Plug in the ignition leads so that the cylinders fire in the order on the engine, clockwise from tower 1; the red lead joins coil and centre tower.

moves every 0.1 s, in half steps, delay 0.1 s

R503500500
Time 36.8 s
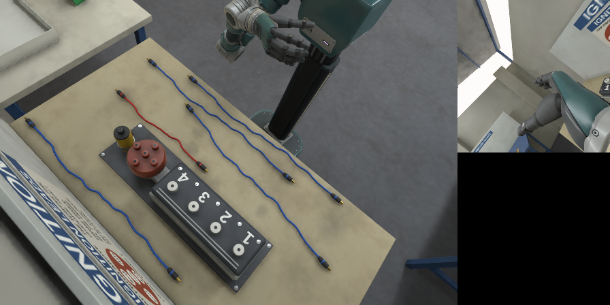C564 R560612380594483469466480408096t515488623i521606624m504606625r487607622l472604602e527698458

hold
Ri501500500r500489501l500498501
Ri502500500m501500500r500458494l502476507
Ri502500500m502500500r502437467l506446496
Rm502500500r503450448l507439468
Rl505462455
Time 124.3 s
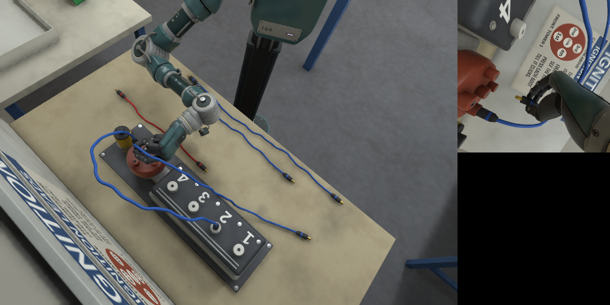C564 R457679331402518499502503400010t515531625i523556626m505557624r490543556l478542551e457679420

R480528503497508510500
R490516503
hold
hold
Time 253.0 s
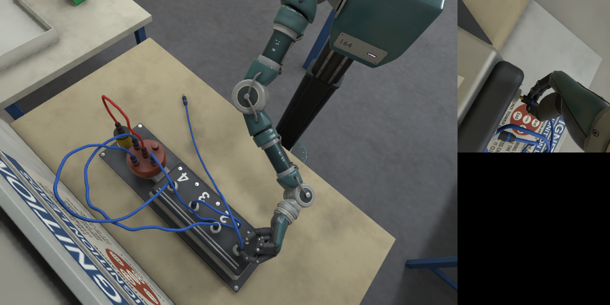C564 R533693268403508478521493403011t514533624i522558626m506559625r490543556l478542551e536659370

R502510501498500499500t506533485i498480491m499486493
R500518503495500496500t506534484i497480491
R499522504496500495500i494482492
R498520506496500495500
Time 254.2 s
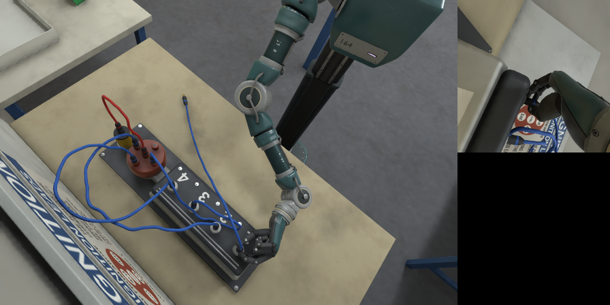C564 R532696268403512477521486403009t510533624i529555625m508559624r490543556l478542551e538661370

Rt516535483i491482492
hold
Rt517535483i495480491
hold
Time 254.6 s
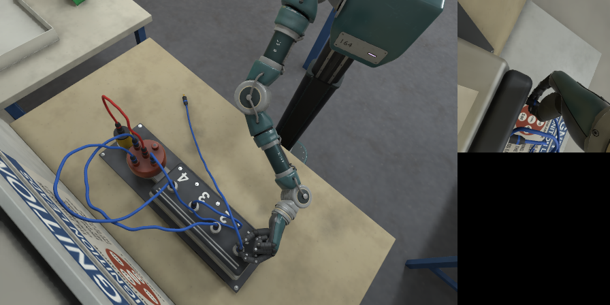C564 R532697268403512477521487403010t509533624i517557625m507559624r490543556l478542551e538661370

hold
hold
Rt517535482i494480490
R502500501500500500500t513526490i495486494m498489495
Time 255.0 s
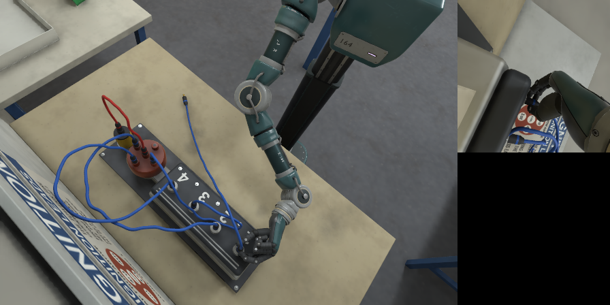C564 R532696268403512477521486403010t511533624i526556625m507559624r490543556l478542551e538661370

R500502503t504508499i500496499m499497499
R499502504t500499500i504500500m500501500
R498500506501500498500t500499500i502501500
R499494504t501499500i501502500m501502500
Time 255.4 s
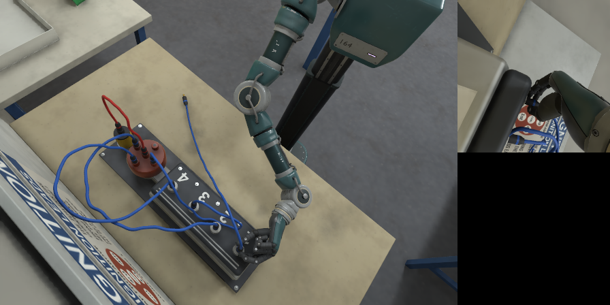C564 R532696268403512477522487403013t510531624i526558626m507561624r490543556l478542551e538661370

R504490505t501498500i500502500m501502500
R511490505t501495500i500507499m500506500r500499502l500499501
R528488506t502495500i499509499m499508500r500497503l501498503
R544482507t503497500i498507500r500498506l501498506
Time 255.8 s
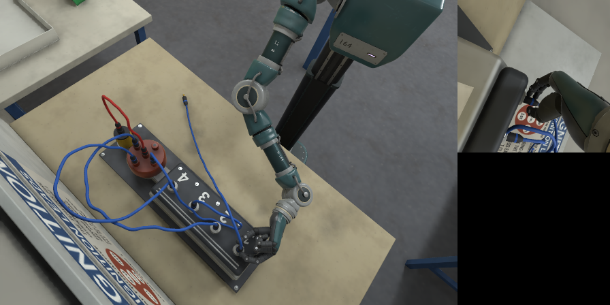C564 R533695269403513477521487403022t512528624i526563625m508566624r490542557l478541552e537661371

R562472513505496496500i498502500m499501501r500499504l500500504
R573460526512490494500m499498501r500500503l500500502
R580444543522478487500t501500500r500500502l500500502e463494517
R576436563530470482500r500500502e441486526
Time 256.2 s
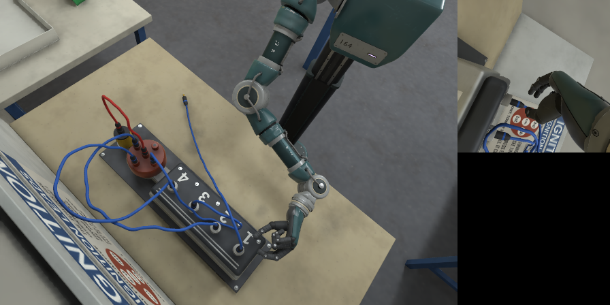C564 R546689272405517473526492404027t514526624i524567625m506568625r490540562l478540556e537662372

R547444591539468481500r500500502e420482545
R516462613543468482500i500501500r500500502l501500501e408478564
R487480627542468483500r500500502e398470582
R472488630539470484500t500499500m500501500
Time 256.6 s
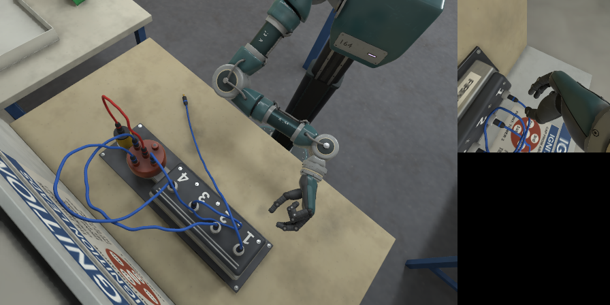C564 R555680291417539460548511413027t515526624i524568625m506568625r490540565l479540558e522658380

R463496632539472487500l500499501
R465498630538474488500
R461500628537476487500
R455502626534478488500
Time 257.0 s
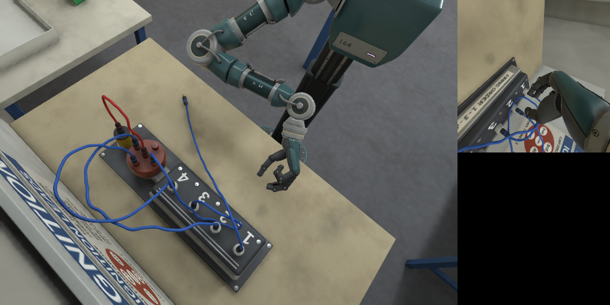C564 R548680317430557456566527430028t515525624i524568625m506569626r490540566l479539559e503650400

R445506623531478488500
R438512618531478488500
R430516613529480487500
R424518608528480486500t500499500i500501500m500501500
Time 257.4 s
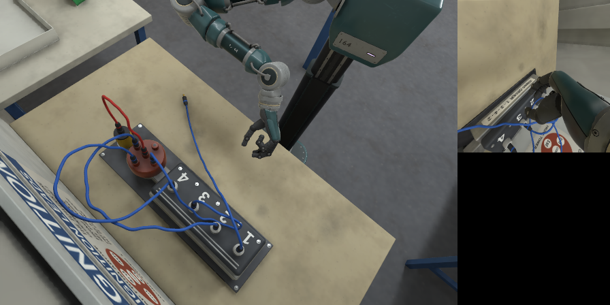C564 R537682342442571460578534448028t515525624i524568625m506569626r490540566l479539559e491633427

R417522603529480484500
R413524600527480483500
R409526597526480482500
R408526596526480482500t500499500i500501500
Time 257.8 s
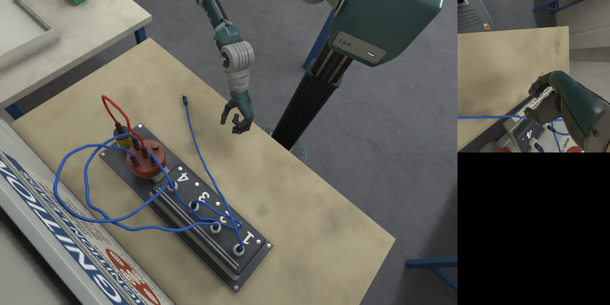C564 R521687363456584467589533468030t515524624i524569625m506570626r490540566l479539559e491612452

R409526594526480482500
R410526596525478479500m500501500
R412526597525478479500
R415528599528476478500
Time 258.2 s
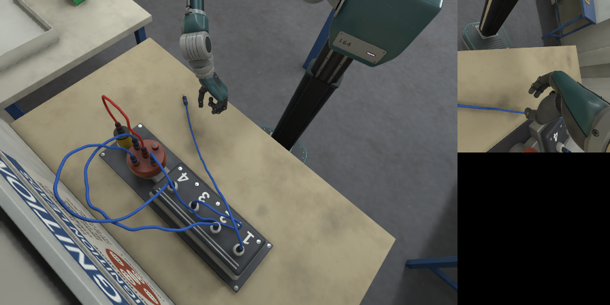C564 R503692383473594477596524487031t515524624i524570625m506570626r490540566l479539559e495601463

R418534599531476481500
R423548592531474481500
R439570574532474484500
R458588554531476485500t500499500i500501500
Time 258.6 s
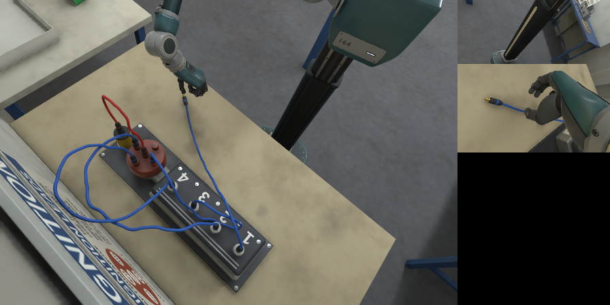C564 R488700403490599493599510509032t515524624i524570625m506570626r490540566l479539559e494603462

R480590530525482489500
R495580514519486494500e486562441
R501560506511492498500e491542454
R500538503504496501500
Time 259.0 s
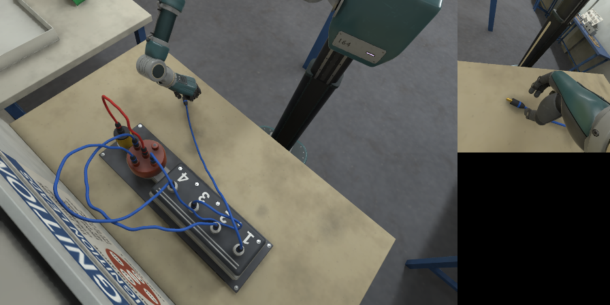C564 R484718409498600508598500522033t514523624i524571625m506570626r490540566l479539559e491616450

R502520504
R503506502502500501500
hold
hold
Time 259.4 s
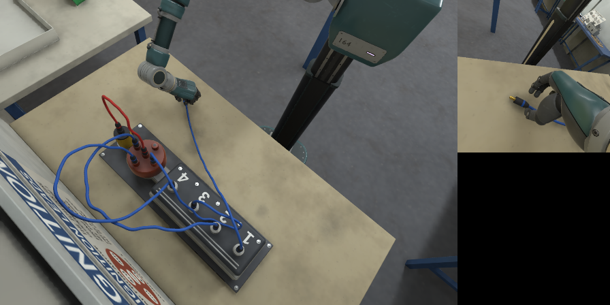C564 R484721409498600509597500523033t514523624i524571625m506570626r490540566l479539559e490619447

R500504503500498500500t501501500m500499500
R500510507499496502500t501502500i500498500m500498500
R500516510499494502500t501505499i499498500m500498499
R500520510500494500500t500501500m500499500
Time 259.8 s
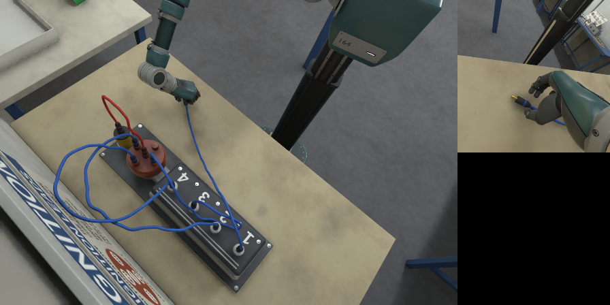C564 R483723410497600509597500524031t515524624i524570625m506569626r490540566l479539559e490620447

R500522507i500499500
R502522504500498500500
R503518502
R503516502
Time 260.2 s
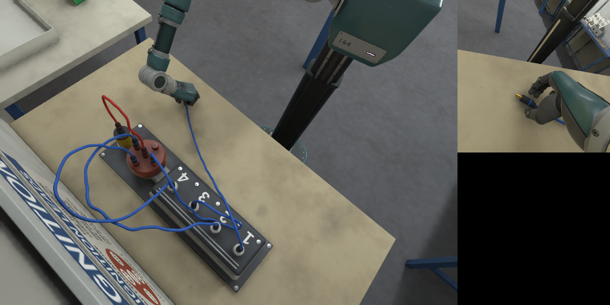C564 R483727411498600509596500527029t515525624i524569625m506569626r490540566l479539559e490622445

R502512501
R503510500
hold
hold
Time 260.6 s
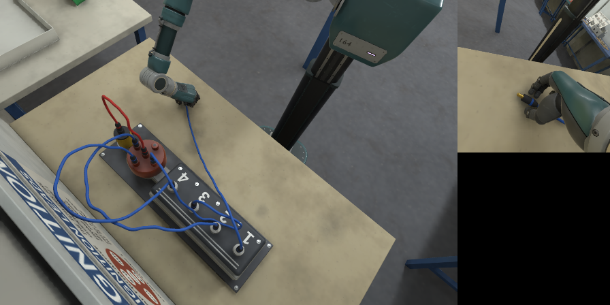C564 R483729411498600509596500527029t515525624i524569625m506568625r490540566l479539559e490624444

R500506500t500505500i500496500m500496501
hold
Rt500505500i500495500
Rt500505500i500495500m500496500
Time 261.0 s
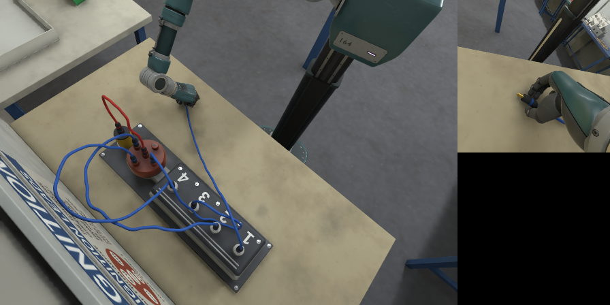C564 R483729411498600509596500527023t515528625i524565625m506565625r490540566l479539559e490624444

Rt500505500i500495500m500496500
Rt500505500i500495500m500496501
Rt500505500i500495500m500496501
Rt500502500i500497500m500496501
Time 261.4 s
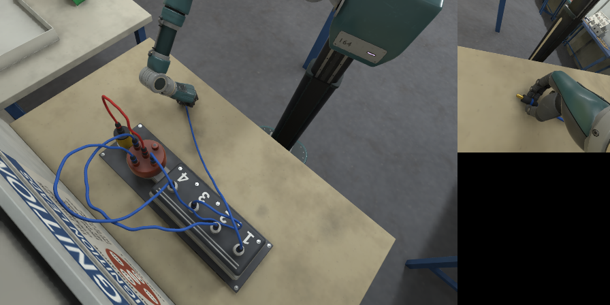C564 R483729411497600509596500527015t515530625i524560626m506561625r490540566l479539559e490624444

Ri499500500m500495500
Rt500510497i499496499m500498499
Rt501521493i498491497m499495497r500500498l500501498
Rt503530488i498486495m499490495r500500497l501500497
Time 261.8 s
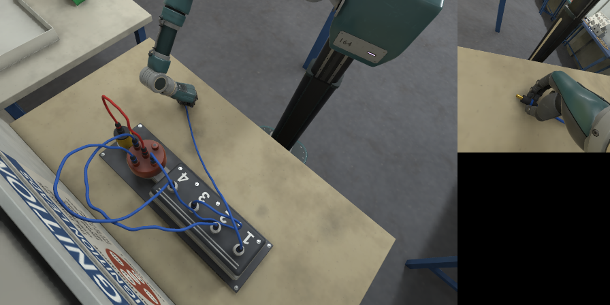C564 R483729411498600508596500527013t515531625i524558626m506559625r490540566l479539559e490624444

Rt503531487i497485494m499488494l501501497
Rt503529488r500500497l501501498
Rr500500497l500500498
Rl500500498
Rr500500497l500500498
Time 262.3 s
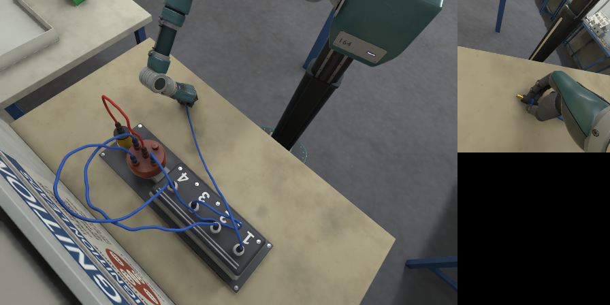C564 R483729411497600509596500527010t515533624i523558626m506559624r490540561l479540556e490624444

hold
Rr500501497l500501498
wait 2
R504486501499502502500m500488495r499501499l500501498
R504466501498504503500
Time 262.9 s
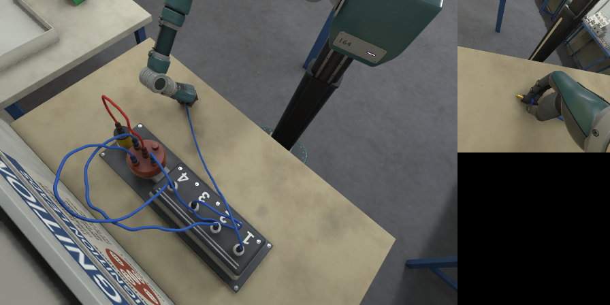C564 R483729411497600509596500527010t515533624i523558626m506559624r490541557l478541552e490624444

R504442501496514509500
R506428499493524517500r500501499
R506420492490534525500
R504418481489542529500
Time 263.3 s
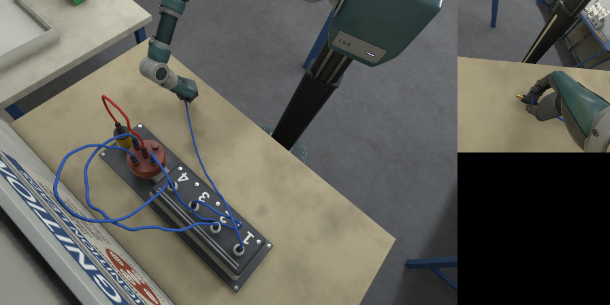C564 R483720411492599506598507518011t515533624i523558626m507559625r490542556l478542551e491615452

R503422462488546531500
R500430443486546532500
R497436429483546530500
R495440419480546527500
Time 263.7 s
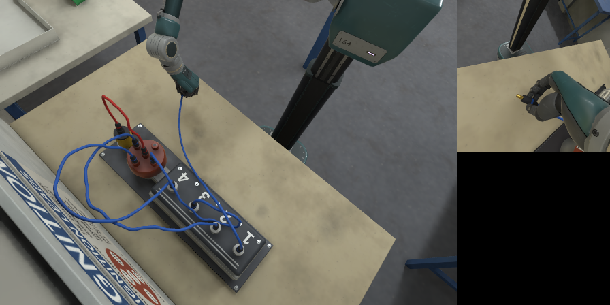C564 R482704404471596504595529487011t515533624i523558626m507559625r490542556l478542551e494603462

R494446414476544527500
R495452412468540526500
R495456415463536527500
R496458420458532527500
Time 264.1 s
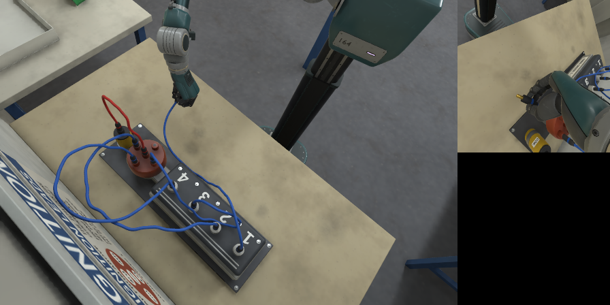C564 R480693386454589500579541453011t515533624i523558626m507559625r490542556l478542551e495600464

R497464429457526525500
R497470436457522525500
R499476447462518525500t504528489m499486493r500501500
R501478454465516524500
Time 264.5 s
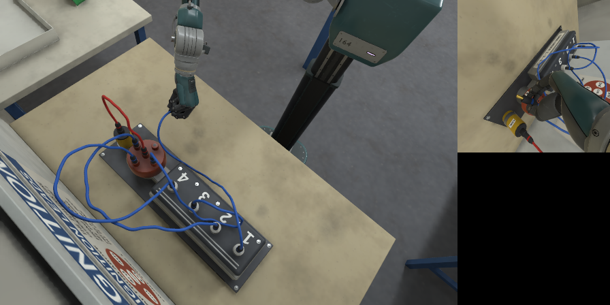C564 R477685371437577486560536428010t514533624i523558626m507560625r490542556l478542551e496599464

R501482458467516525500
R501482458466516527500
R499482457467516528500
R496484455465518531500
